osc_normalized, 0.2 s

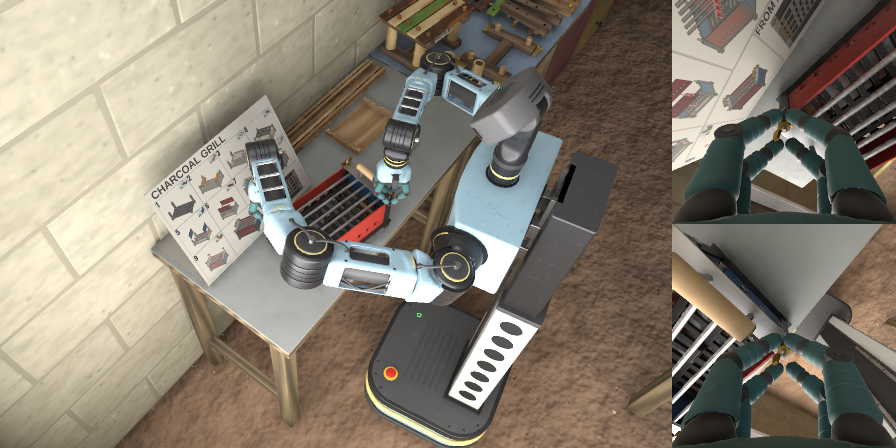R 298 -48 941, 0 0 -100, -89 -46 0, 1, tips 19 -10 131, 19 8 130, -19 10 131, -19 -8 131. L 540 153 941, -1 0 -100, -90 -44 1, 2, tips 19 9 131, 19 -9 131, -19 -8 130, -19 9 131. Base. Camera 27 850 2157, 24 -51 -83, -89 -46 3

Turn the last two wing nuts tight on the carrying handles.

[0.001, -0.001, 0.012, 0.001, 0.000, 0.182, 0.84, 0.000, 0.000, 0.000, 0.000, 0.007, 0.000, 0.000, 0.000, 0.000, 0.000, 0.000, 0.000, -0.002, -0.001, 0.012, 0.008, -0.006, 0.189, 0.89, 0.000, 0.000, 0.000, 0.000, 0.000, 0.000, 0.000, 0.000, 0.000, 0.000, 0.000, 0.000, 0.000, 0.000, 0.000]
